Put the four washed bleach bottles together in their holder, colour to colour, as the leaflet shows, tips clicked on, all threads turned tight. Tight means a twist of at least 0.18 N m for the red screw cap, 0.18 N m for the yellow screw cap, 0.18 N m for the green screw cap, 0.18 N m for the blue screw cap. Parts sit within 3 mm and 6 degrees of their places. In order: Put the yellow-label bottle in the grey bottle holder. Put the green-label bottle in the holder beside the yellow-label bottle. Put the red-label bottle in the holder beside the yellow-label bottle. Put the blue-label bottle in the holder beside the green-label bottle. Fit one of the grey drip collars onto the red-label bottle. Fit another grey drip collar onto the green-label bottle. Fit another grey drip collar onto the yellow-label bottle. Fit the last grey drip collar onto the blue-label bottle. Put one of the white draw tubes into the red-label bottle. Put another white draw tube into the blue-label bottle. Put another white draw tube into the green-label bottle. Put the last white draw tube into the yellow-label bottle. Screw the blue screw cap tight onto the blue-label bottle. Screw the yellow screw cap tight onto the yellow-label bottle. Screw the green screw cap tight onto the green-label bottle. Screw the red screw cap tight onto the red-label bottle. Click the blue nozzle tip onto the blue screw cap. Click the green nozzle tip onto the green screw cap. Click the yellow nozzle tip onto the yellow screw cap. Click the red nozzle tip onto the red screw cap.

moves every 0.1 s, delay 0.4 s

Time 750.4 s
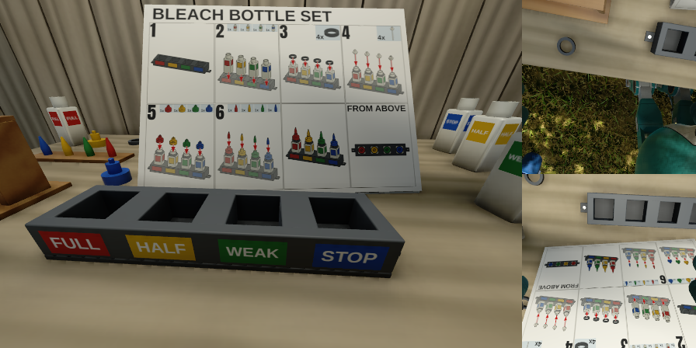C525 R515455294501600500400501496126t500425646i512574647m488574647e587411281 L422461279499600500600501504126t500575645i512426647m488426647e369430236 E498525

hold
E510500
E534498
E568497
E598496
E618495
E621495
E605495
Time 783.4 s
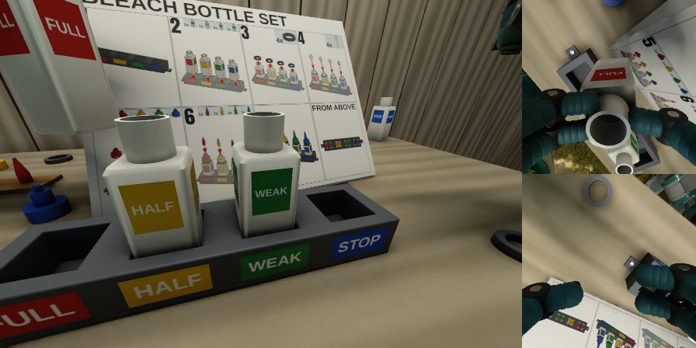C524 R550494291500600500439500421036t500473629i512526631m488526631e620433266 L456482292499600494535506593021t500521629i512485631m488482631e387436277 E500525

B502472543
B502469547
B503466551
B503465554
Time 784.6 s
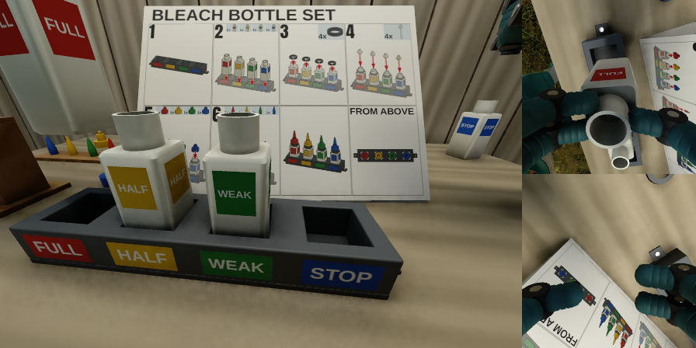C524 R550494291500600500439500421036t500473629i512526631m488526631e620433266 L456482292499600494535506593021t500521629i512485631m488482631e386436277 E500525

B500491513
hold
hold
hold
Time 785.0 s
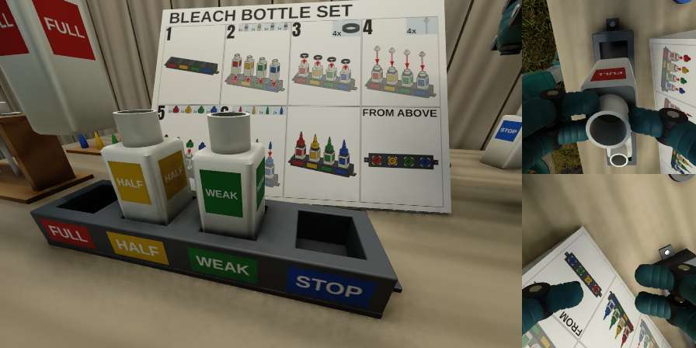C524 R550494291500600500439500421036t500473629i512526631m488526631e619433265 L456482292499600494535506593021t500521629i512485631m488482631e386436277 E500525

hold
hold
hold
hold
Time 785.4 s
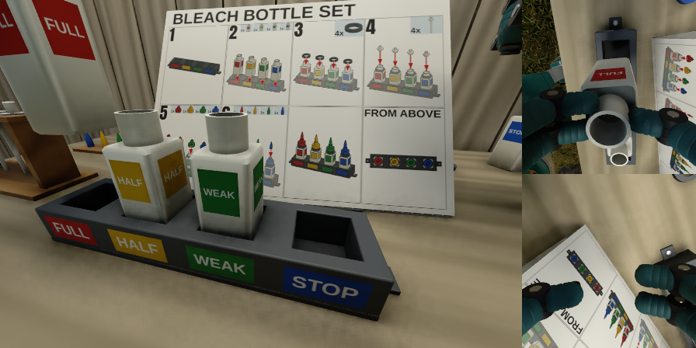C524 R550494291500600500439500421036t500473629i512526631m488526631e620433266 L456482292499600494535506593021t500521629i512485631m488482631e386436277 E500525

R501500501
R509501505500501500500t500496500i500504499m500504499 L500501500m500509495
R519501511 L499503500
R530501518500502501500i500503500m500503500 L499504500
R539501523 L498505500
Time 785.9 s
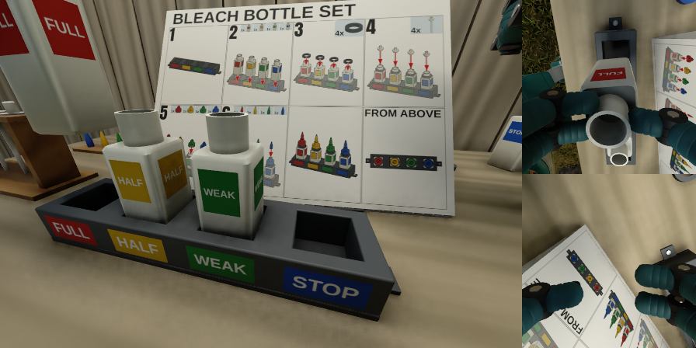C524 R550494291500600500439500421036t500473629i512526631m488526631e620434266 L456482292499600494535506593021t500521629i512485631m488482631e386436277 E500525

R544501525499502500500 L499506500
R546500527499502500500 L499507500
R545500527500502500500 L499508500
R545500527500502500500 L500509500
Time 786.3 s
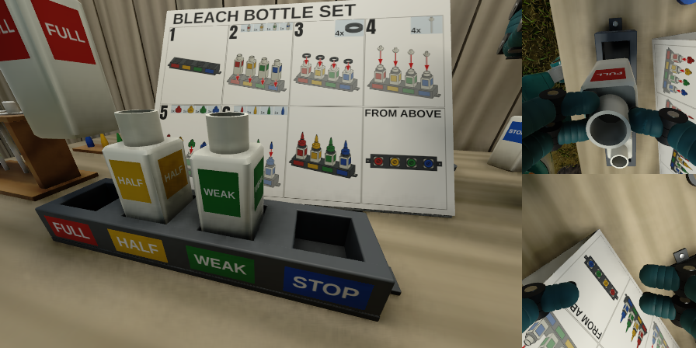C524 R559494297499600500437499422043t500469629i512529630m488530631e626437259 L456483292499600494535506593020t500521629i512485631m488482630e386437276 E500525

R545501527500502500500 L501509499
R546502527500502500500e501501498 L501510500
R545503526500502499500e500500500 L500510500
R544503527500503499500 L500509500
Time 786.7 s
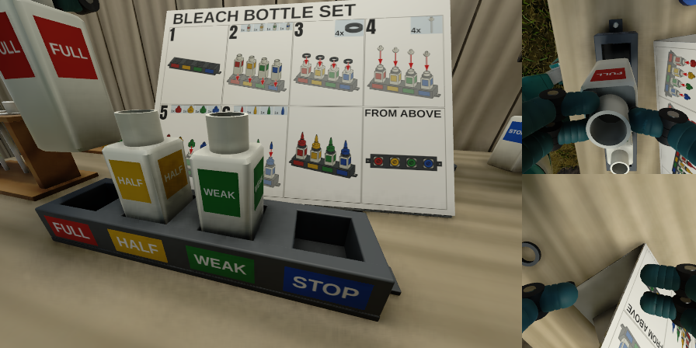C524 R579495308498600498435498424044t500469629i512530631m488530631e629440253 L455487292499600494535506593020t500521629i512485631m488482630e385438276 E500525

R545504527500503500500 L500508500
R545504527500502500500 L500507500
R544503526500502500500 L500505500501500500500
R540502524500502499500 L500504500
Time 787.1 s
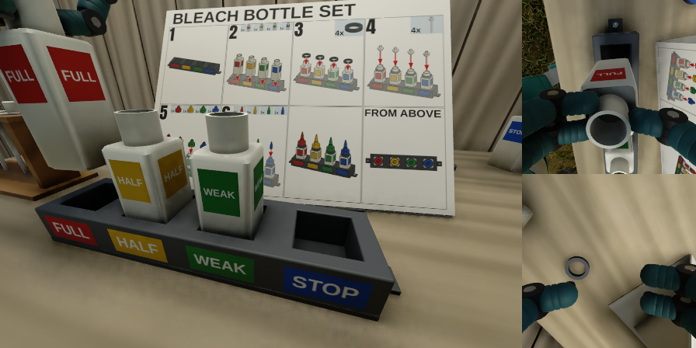C524 R599495320498600498432497426044t500469629i512530631m488530631e629440253 L456491292499600494535506593020t500521629i512485631m488482630e385440277 E500525

R532501519 L500504500
R521501513501501499500 L500503500
R511501507
hold
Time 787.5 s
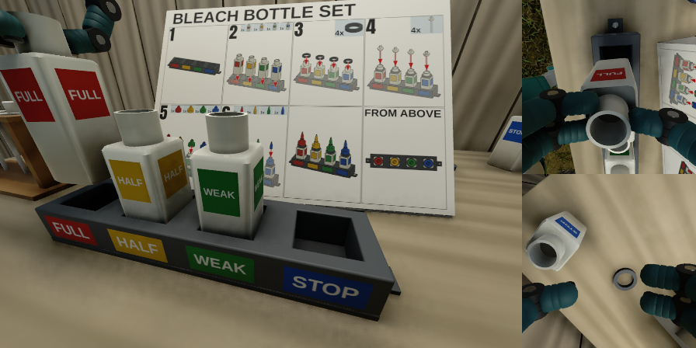C524 R620497332497600496430495429044t500469629i512530631m488530631e627443260 L456494292499600495535505593020t500521629i512485631m488482630e385441277 E500525

hold
R499500500500500500500
hold
R500501500t500505500i500496500m500496500 L499501500
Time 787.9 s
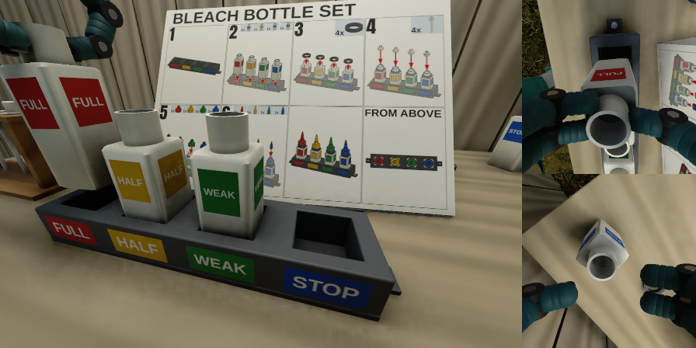C524 R626497336497600497429496430044t500469629i512530631m488530631e625444263 L456495292499600495535505593020t500521629i512485631m488482630e385441277 E500525

R501508501i500495500m500495500 L497506502499502501500
R501517502t500502500i500499500m500499500e499500503 L495510504499505501500
R501523502t500503499i500499499m500499499e500503502 L496512504500505501500
R501524502t500501500i500497500m500496500 L497512503
R501523501t500503500i500495500m500495500 L498513501500501500500
